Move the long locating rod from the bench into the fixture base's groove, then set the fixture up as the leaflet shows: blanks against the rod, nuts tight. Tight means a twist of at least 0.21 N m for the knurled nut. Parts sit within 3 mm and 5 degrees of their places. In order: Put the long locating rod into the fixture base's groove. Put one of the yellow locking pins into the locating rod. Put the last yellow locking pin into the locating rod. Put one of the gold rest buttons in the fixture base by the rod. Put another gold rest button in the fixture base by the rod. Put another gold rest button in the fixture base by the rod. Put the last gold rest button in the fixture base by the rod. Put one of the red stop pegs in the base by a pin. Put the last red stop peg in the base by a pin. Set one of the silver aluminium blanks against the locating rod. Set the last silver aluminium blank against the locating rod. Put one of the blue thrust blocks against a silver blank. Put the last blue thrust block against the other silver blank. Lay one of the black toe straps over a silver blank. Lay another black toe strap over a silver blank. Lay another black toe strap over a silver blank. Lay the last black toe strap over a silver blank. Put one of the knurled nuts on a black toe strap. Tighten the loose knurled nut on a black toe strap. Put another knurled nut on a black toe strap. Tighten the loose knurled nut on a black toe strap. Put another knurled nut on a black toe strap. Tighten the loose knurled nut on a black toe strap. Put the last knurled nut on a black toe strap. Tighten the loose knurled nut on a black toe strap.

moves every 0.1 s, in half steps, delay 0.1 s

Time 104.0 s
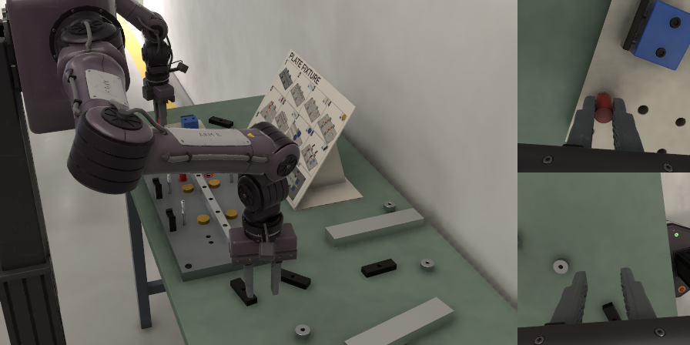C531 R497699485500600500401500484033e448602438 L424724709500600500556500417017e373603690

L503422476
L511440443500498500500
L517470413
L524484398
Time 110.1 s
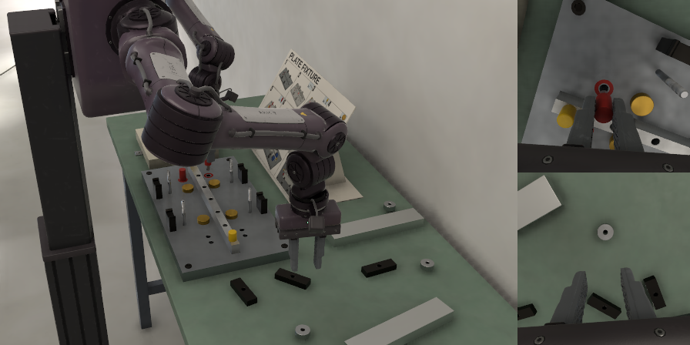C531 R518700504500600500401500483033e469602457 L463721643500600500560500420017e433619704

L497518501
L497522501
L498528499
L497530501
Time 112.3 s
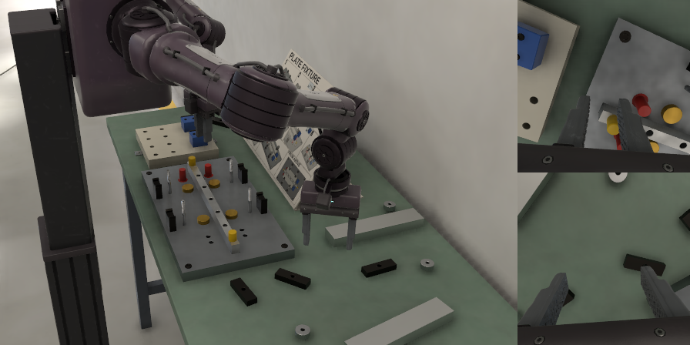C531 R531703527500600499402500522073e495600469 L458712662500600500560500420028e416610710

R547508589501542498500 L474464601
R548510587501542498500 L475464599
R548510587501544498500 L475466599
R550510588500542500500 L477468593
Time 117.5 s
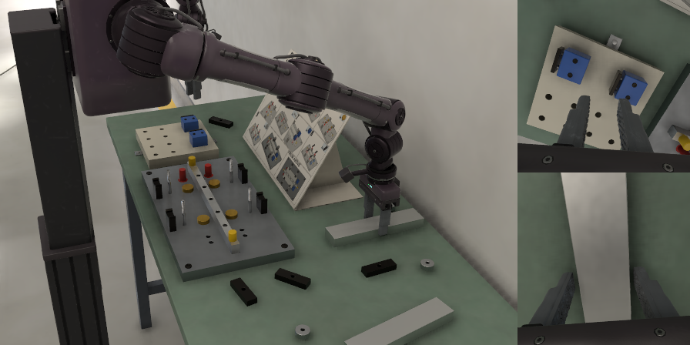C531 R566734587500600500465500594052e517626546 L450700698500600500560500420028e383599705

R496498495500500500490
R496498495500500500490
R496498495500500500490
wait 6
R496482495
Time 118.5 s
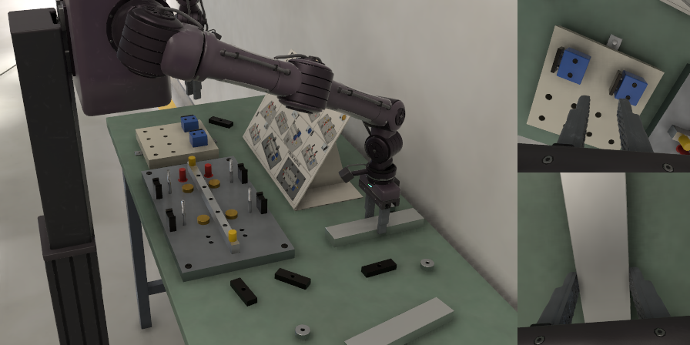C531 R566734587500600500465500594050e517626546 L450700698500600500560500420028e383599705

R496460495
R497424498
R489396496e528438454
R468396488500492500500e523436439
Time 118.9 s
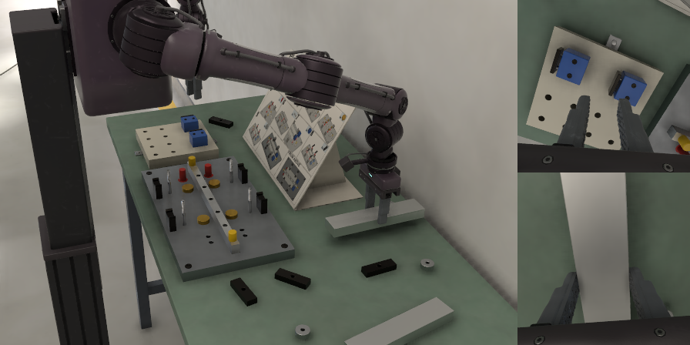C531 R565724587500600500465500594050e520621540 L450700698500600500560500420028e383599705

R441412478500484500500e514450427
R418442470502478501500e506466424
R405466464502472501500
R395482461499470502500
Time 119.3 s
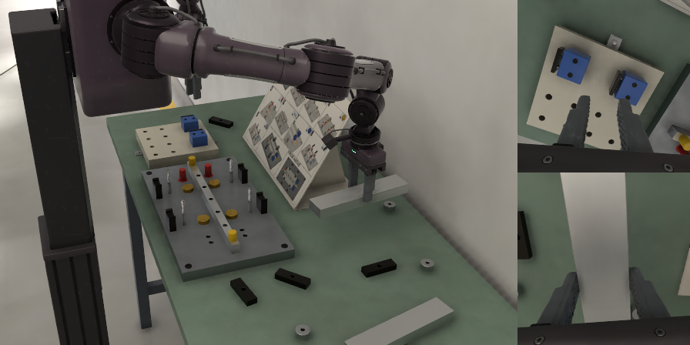C531 R549709581501600500450500587050e522609518 L450700698500600500560500420028e383600705

R396486463499470502500
R396490463499470502500
R394490462502470501500
R394490462502470501500
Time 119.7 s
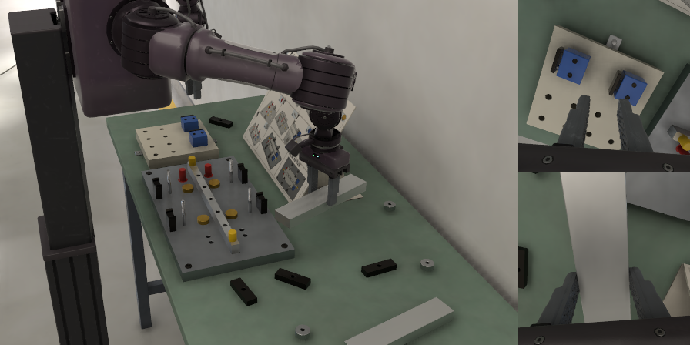C531 R526707573501600500432500573050e520608506 L450700698500600500560500420028e383600705

R397490462499472502500e490494471
R395490465499470502500
R395488472500468500500
R398488491499466502500
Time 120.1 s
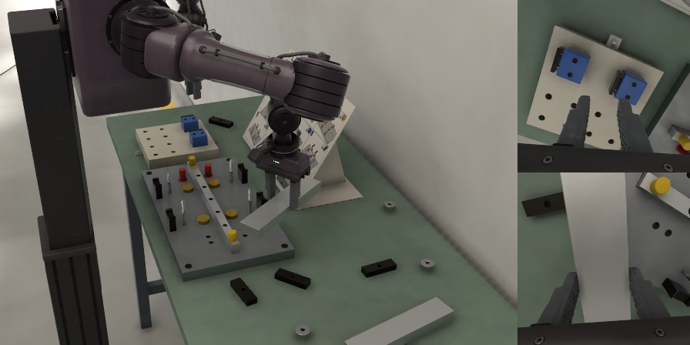C531 R506706567501600500418500558050e518608501 L450699698500600500560500420028e383599705

R408486513499464502500
R426486535500458500500e524500573
R441486551500452500500e528482598
R457486568500450500500e521480613
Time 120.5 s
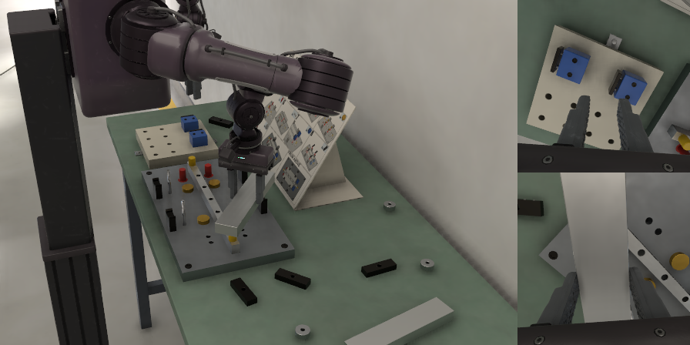C531 R488704571501600500405501530050e520610509 L450699698500600500560500420028e383599705

R465486582500450500500e514472620
R470488589502450501500e503472620 Le503496502
R474490590502450501500e491478609
R480504581502454501500
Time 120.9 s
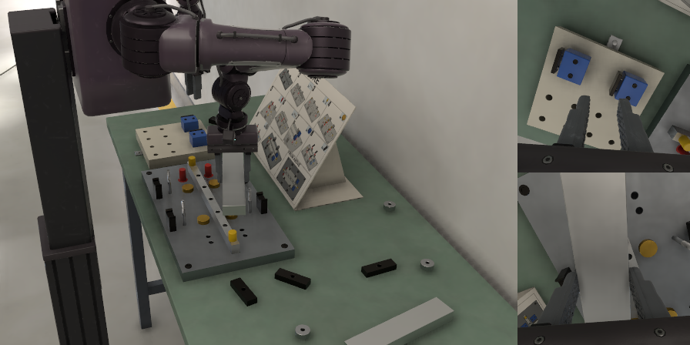C531 R481703590500600499400500491050e523605535 L450700698500600500560500420028e383599705

R483520567503458499500
R487548548501474498500
R491568534e480558537
R495560516e492540514 Le502508501
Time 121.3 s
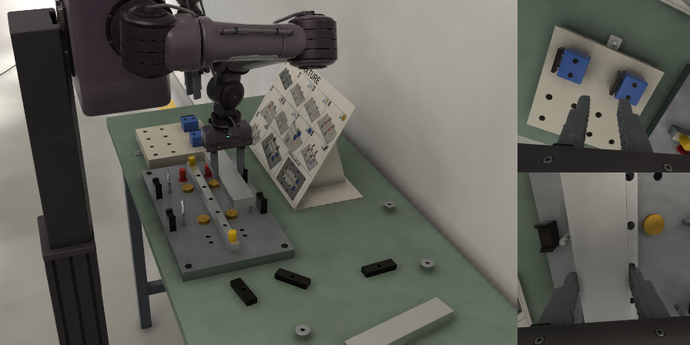C531 R477713605501600500406500466050e519611554 L450700698500600500560500420028e383599705

R499540502e492530505
R500516496
hold
hold
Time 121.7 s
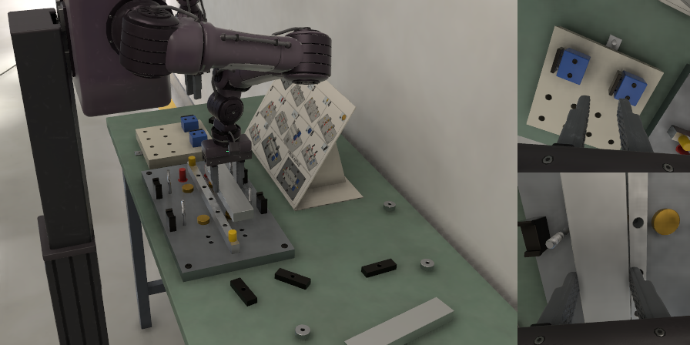C531 R477719606501600500406501467050e518615554 L450699698500600500560500420028e383600705

hold
R495500504
R493506512
R488514521
R486518527501498503500
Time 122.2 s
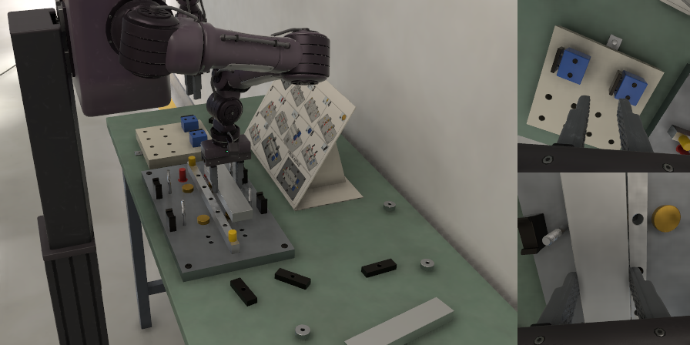C531 R477721607501600500406500467050e517616556 L450700698500600500560500420028e383600705

R487514522
R491508515
R491502507
R491500499
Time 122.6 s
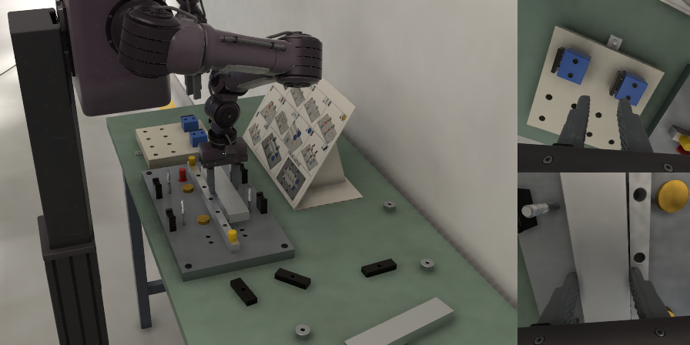C531 R474725613499600500406499466050e514620561 L450700698500600500560500420028e383600705

R490498497
R491496495
R491498495
hold
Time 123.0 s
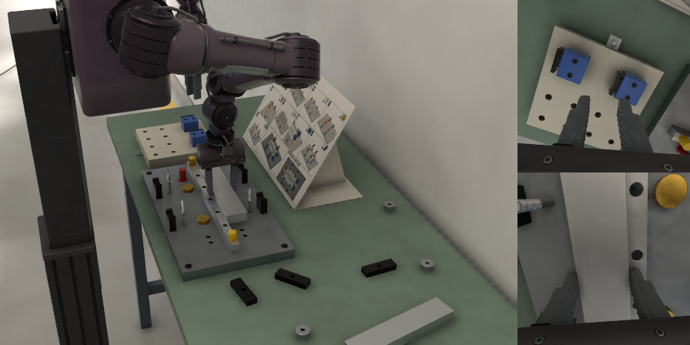C531 R473726613500600500406500467050e513621561 L450700698500600500560500420028e383600705

R493500496
R495500497
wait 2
R495506497500498500510
R495506497500498500507
hold
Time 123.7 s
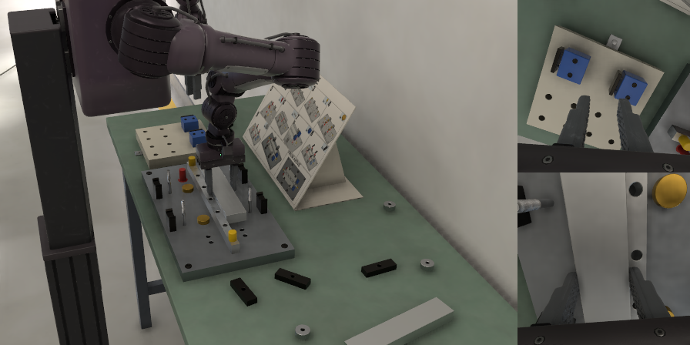C531 R473726613500600500406500467050e513621562 L450700698500600500560500420028e383600705

hold
R499498497
R500484496
R504464493500500500517
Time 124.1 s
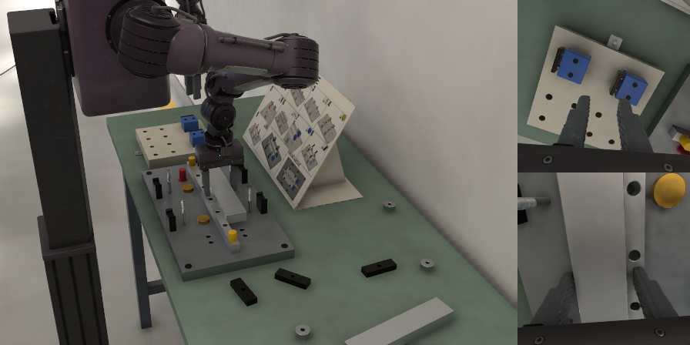C531 R472726613500600500406500466057e513620562 L450700698500600500560500420028e383600705

R516440481500502500500
R530424469500506500500
R551438449500518500500
R570464434500528500500
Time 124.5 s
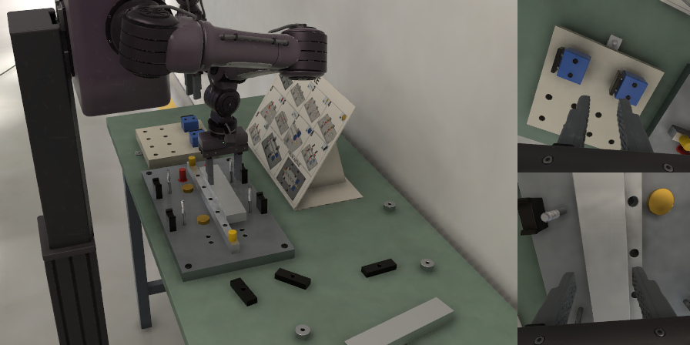C531 R477712608500600500405500470065e519612552 L450700698500600500560500420028e383600705

R579486426500530500500
R580500424500530500500
R580506424500530500500
R579506426500528500500
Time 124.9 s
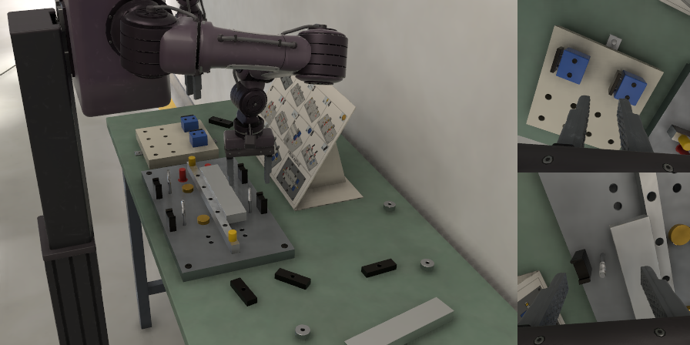C531 R495710593500600500400500493074e523608530 L450699698500600500560500420028e383600705

R579504426500528500500
R579504426500528500500
R580504424500528500500e486486426
R580506424498528499500e485486435
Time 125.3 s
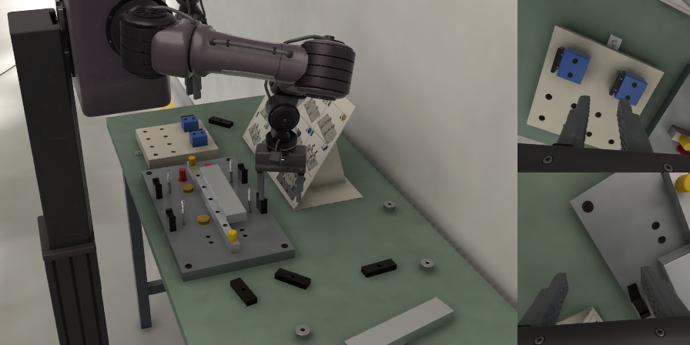C531 R513711577500600501401499514074e521605510 L450700698500600500560500420028e383600705

R580506424498528499500e483492443
R579504426500526500500e481494447
R581504427500528500500e483490455
R580504424500528500500
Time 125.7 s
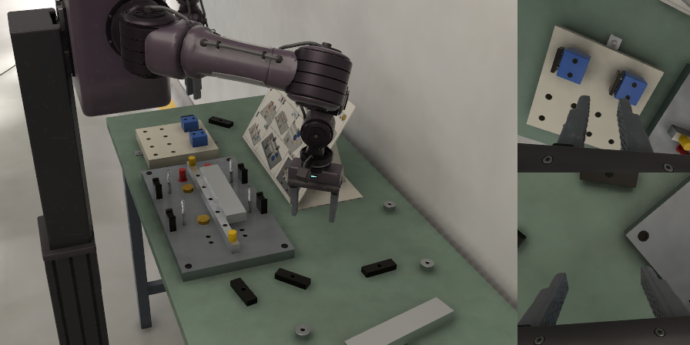C531 R531713561499600500406499535074e517603498 L450699698500600500560500420028e383599705

R580504424500528500500
R579504426501528498500
R579506426501528498500
R580506424498528499500
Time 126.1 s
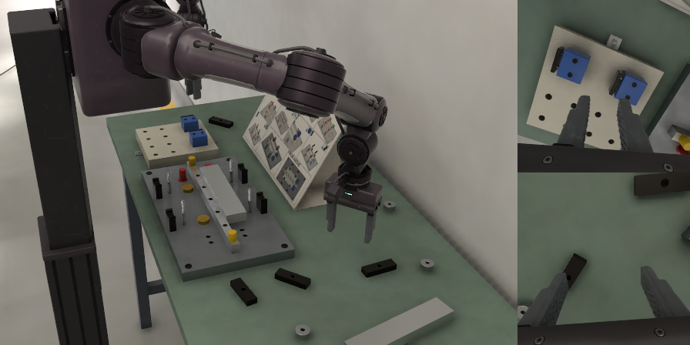C531 R546714547499600501414499552074e515603493 L450700698500600500560500420028e383599705

R579504426498528499500
R579504426500528500500
R579504426500528500500
R579504426500528500500
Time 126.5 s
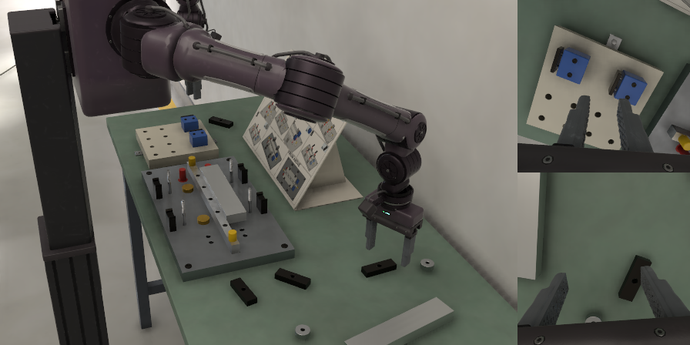C531 R564715530499600500428499569074e514605493 L450699698500600500560500420028e383599705

R577502430499526497500
R572506434499526497500
R551514454499518497500
R523520477498508499500
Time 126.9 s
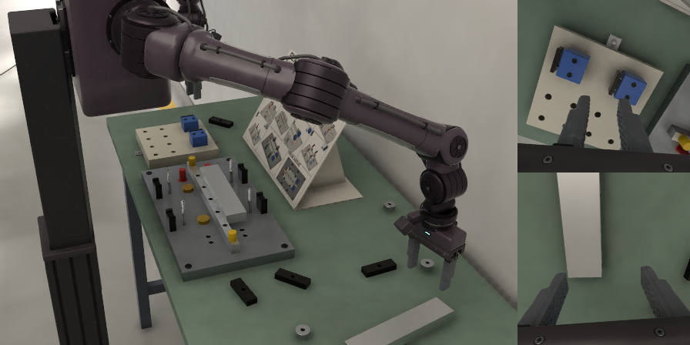C531 R583717514500600501445499583074e518611504 L450699698500600500560500420028e383599705

R506512490
hold
hold
hold
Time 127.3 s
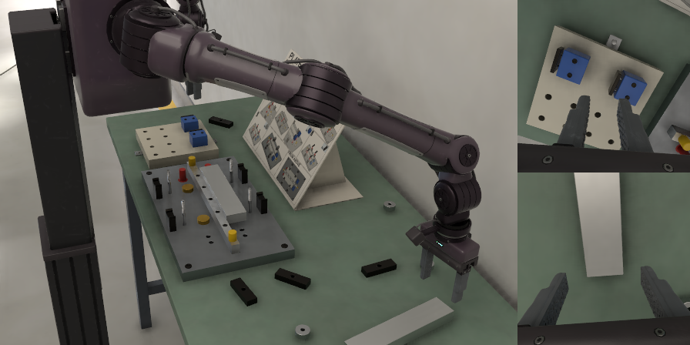C531 R585719512499600500446500584074e519613507 L450699698500600500560500420028e383599705

R486504492
R474510485500502500500
R454518472
R436524459
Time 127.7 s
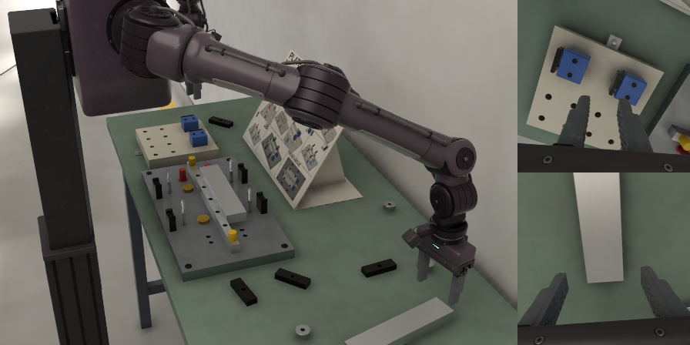C531 R582721510500600500447500585074e517612500 L450700698500600500560500420028e383599705

R427528454
R431528456501500498500e469494442
R447522468
R466512482
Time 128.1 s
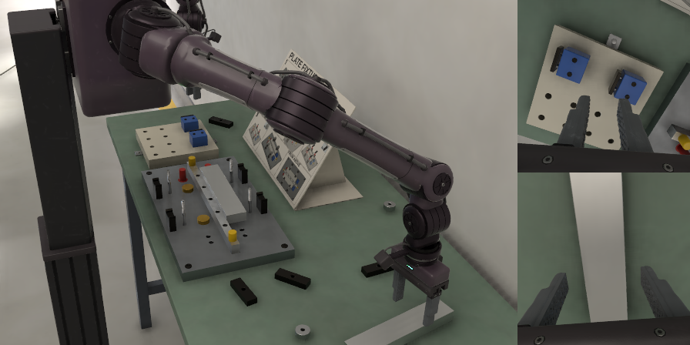C531 R569727501500600500447500585074e510611488 L450699698500600500560500420028e383600705

R485504493
hold
R498498499
hold
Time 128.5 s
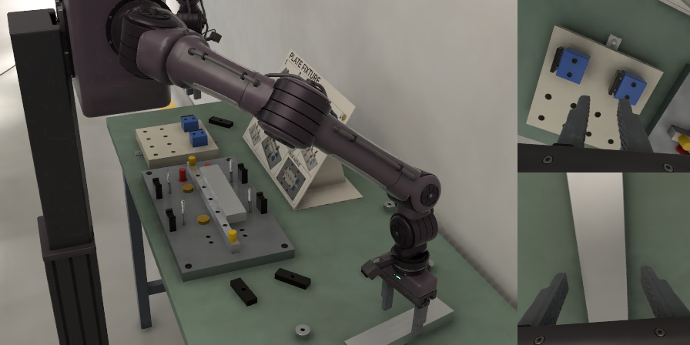C531 R565729499500600500447500585074e508611485 L450699698500600500560500420028e383600705

R497500498
R497510498
R498520499
R497524501
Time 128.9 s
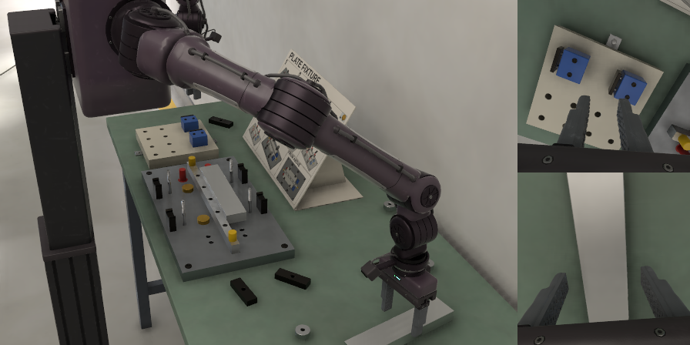C531 R565730499500600500447500585074e508611485 L450699698500600500560500420028e383600705

R499524502
R498514499
hold
hold
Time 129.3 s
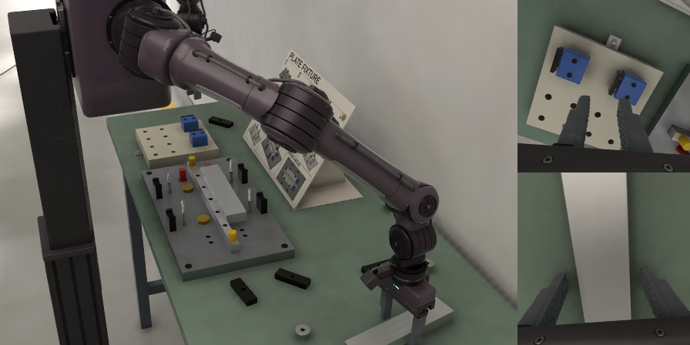C531 R565734499500600500447500585074e509614487 L450699698500600500560500420028e383600705

R497498501500500500460
R497498501500500500460
R498500499500500500460
hold
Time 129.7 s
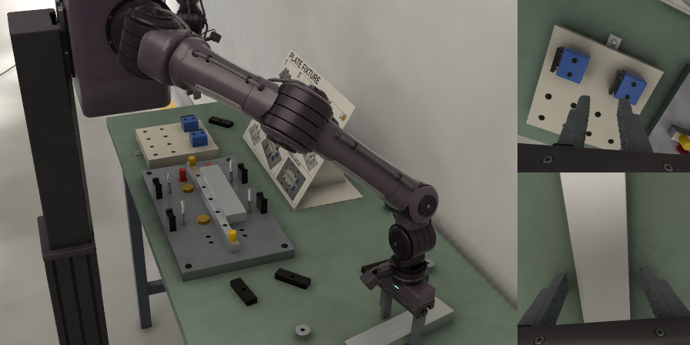C531 R565734499500600500447500585074e509614487 L450699698500600500560500420028e383600705

hold
R497498501500500500460
R498498499500500500460
R498498499500500500490
R498498499500500500490
R498498499500500500490
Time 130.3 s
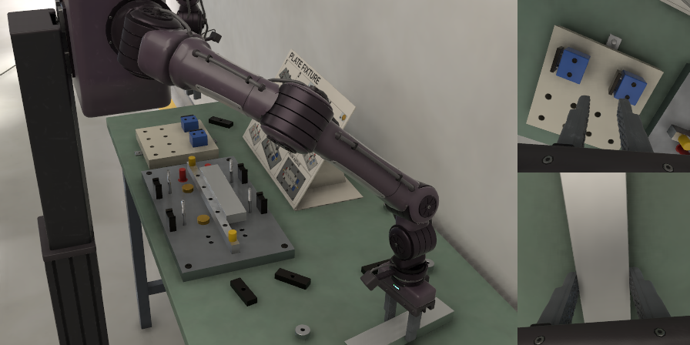C531 R565735499500600500447500585050e509615487 L450699698500600500560500420028e383600705

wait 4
R493484503
R487470513500498500500
R472464539501488498500
R450460564501476498500
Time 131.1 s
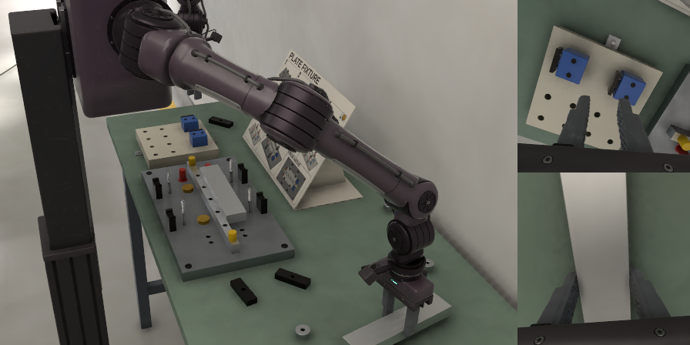C531 R563732501500600500445500584050e509613486 L451699698500600500560500420028e383600705

R438462577500472500500
R435468582500472500500
R436474583500472500500
R437474581502472501500e508488507
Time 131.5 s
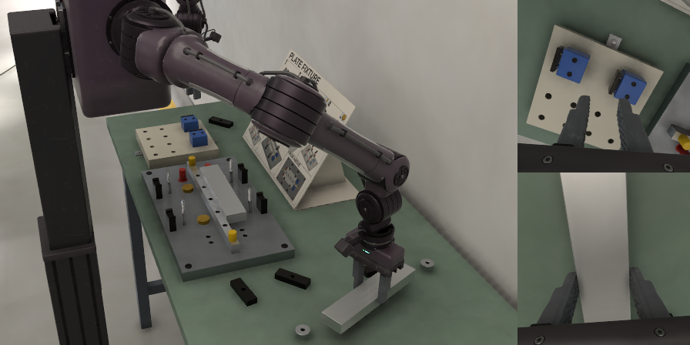C531 R548725520501600500427501568050e506608481 L450699698500600500560500420028e383600705

R437474581502470501500e512492514
R434474579500470500500e515494518
R434472579500472500500e520496526
R436472580500472500500e523500532
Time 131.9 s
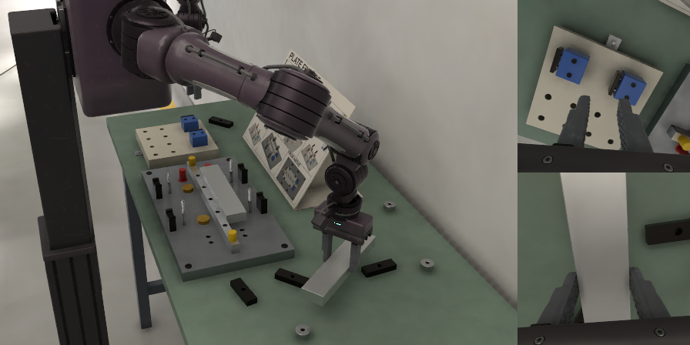C531 R535720538500600500414500551050e508606484 L450699698500600500560500420028e383600705

R437472581502472501500e525498536
R436474580502472501500e528498543
R436474580500470500500e532498552
R437474579500470500500
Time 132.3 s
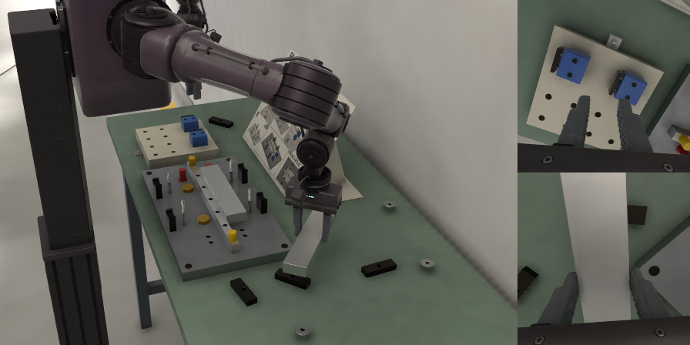C531 R521715556500600500405500530050e515606493 L450699698500600500560500420028e383600705

R436472580502472501500
R434474579500472500500
R436472580500470500500
R437474579502472501500
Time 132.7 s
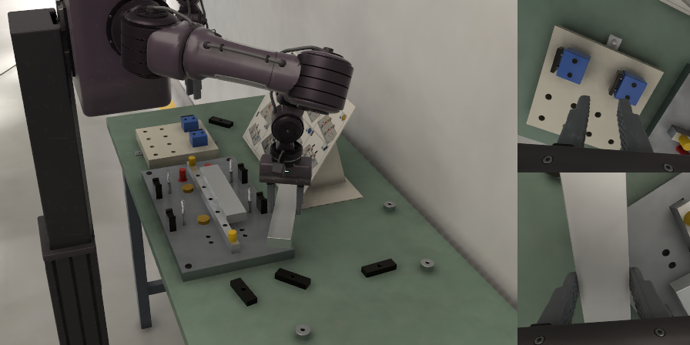C531 R509711571500600499401500511050e519607505 L450700698500600500560500420028e383599705

R437474579502472501500e516498594
R436474576500470500500e510500599
R437472579501470498500e504500598
R437472579502472501500e495500597
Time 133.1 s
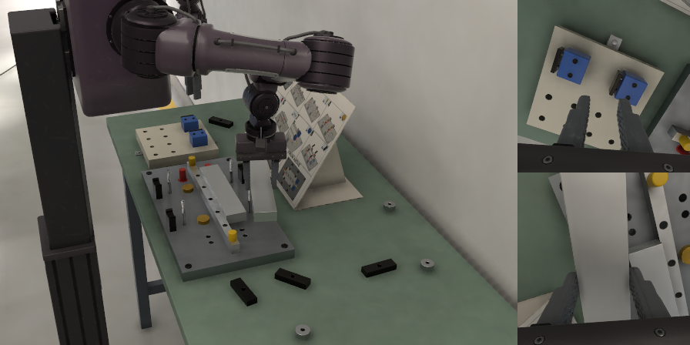C531 R494706592500600500401500486050e523608531 L450700698500600500560500420028e383600705

R438472577502474501500e488480605
R443478568502476501500e483472599
R461494546503482499500e483486567
R479508523503490499500e488502535 Le503502502
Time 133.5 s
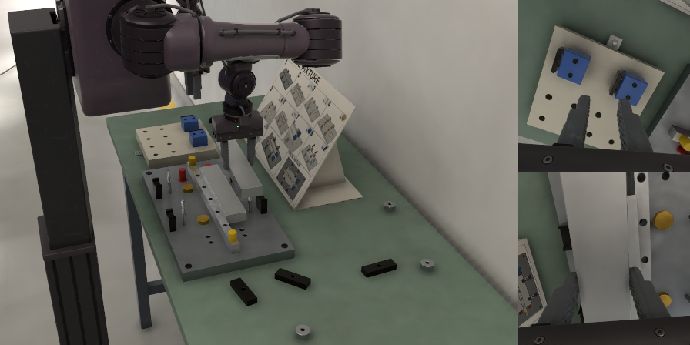C531 R483703606500600500405500470050e521605548 L450700698500600500560500420028e383600705

Re496504514
R499498495
hold
hold
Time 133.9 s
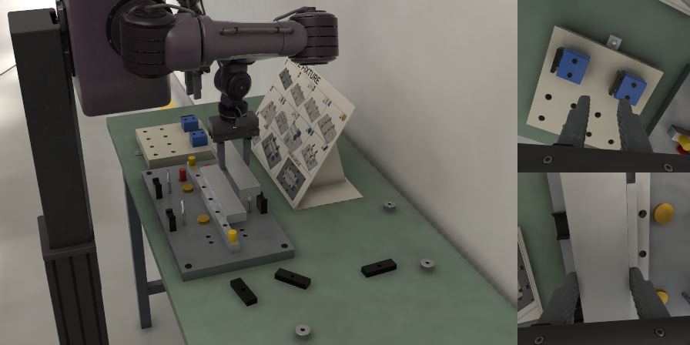C531 R482705607500600501406500467050e520605552 L450699698500600500560500420028e383600705

hold
hold
R498494499
hold
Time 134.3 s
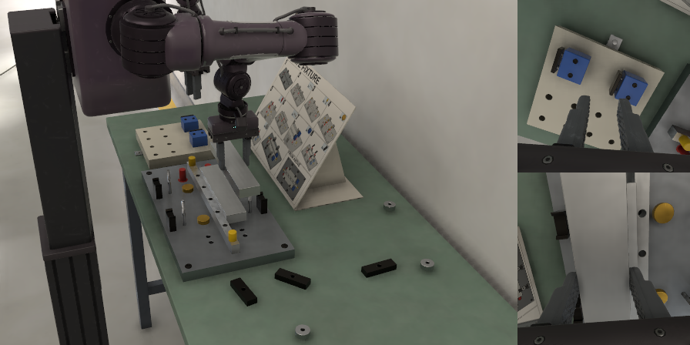C531 R481705608500600501406500467050e520605552 L450700698500600500560500420028e383600705

hold
hold
hold
B499500500
B491500500
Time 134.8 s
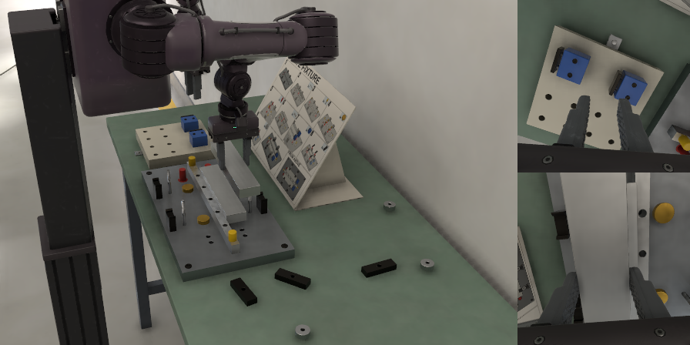C531 R481705608500600501406500467050e520605552 L450700698500600500560500420028e383600705

B476499500
B461499500
B453499500
R485490493 B454499500
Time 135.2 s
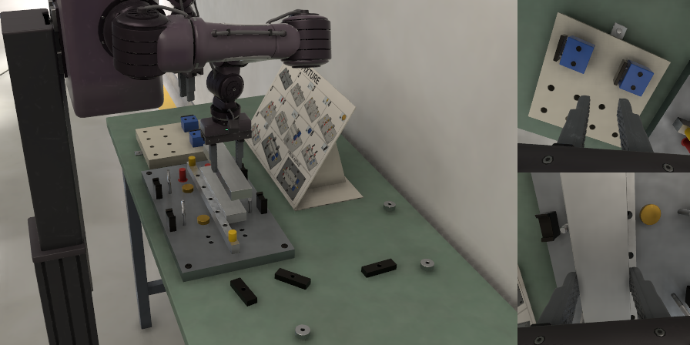C531 R471705604499600500405500467050e506605547 L440700694500600500560500420028e368600699

B462499500
R512498503499500502500 B477500500
hold
hold
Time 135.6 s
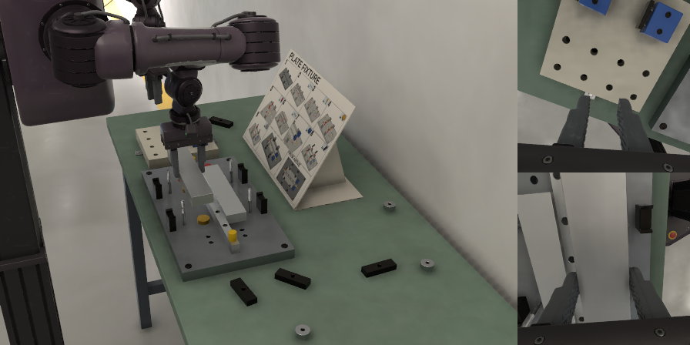C531 R455704598501600501406501467050e496605543 L423699688501600500560500420028e359600696

hold
hold
hold
hold
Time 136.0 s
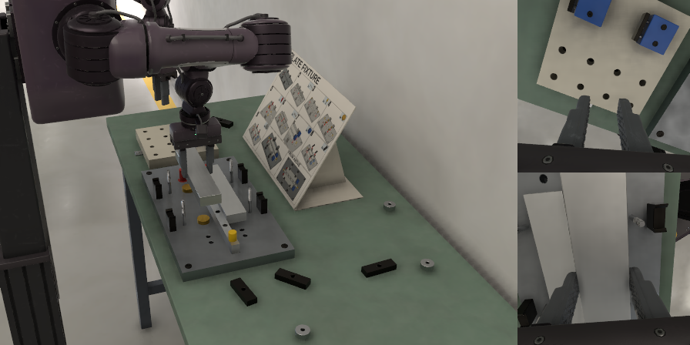C531 R460705600499600500405499467050e496605543 L428700690499600500560500420028e360600696

hold
hold
hold
hold
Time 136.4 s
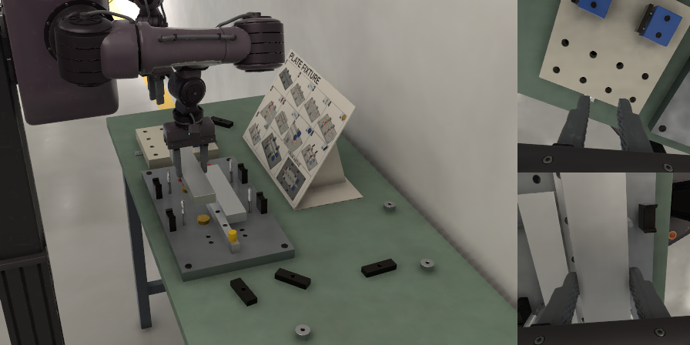C531 R457705599500600500406500467050e496605544 L425699689500600500560500420028e359600696

R498496496
R496502495
R499536495
R502568497
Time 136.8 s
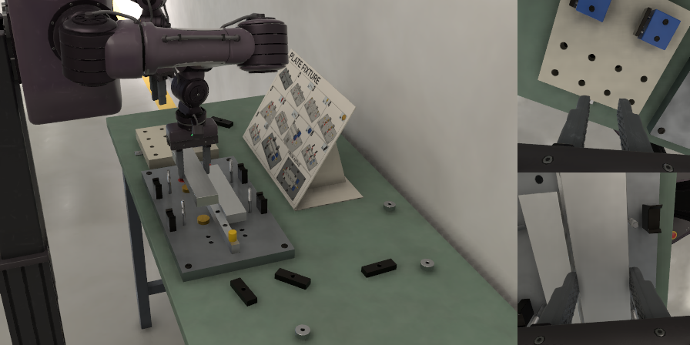C531 R458706599500600500406500467050e496606544 L426700689500600500560500420028e359600696

R505564496
R504540498
R502516497
hold
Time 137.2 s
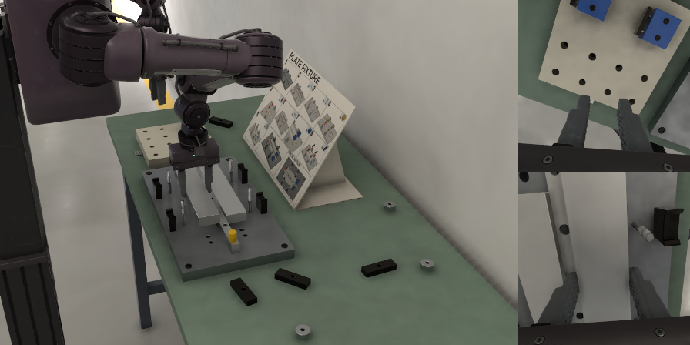C531 R459720599500600500406500467050e494614545 L426700689500600500560500420028e359600696

hold
hold
hold
hold
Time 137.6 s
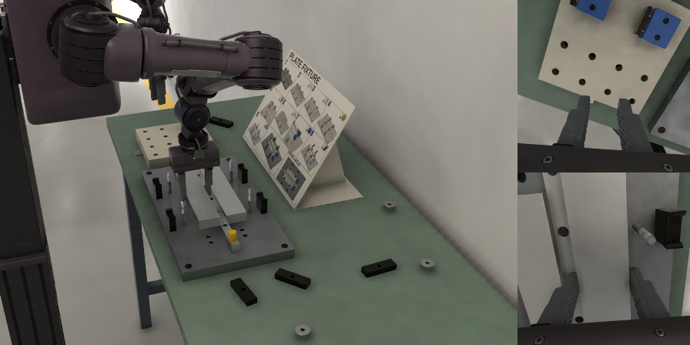C531 R459720598500600500406500467050e494614545 L426700689500600500560500420028e359600696

hold
R499494497
hold
hold
R495500504500498500500
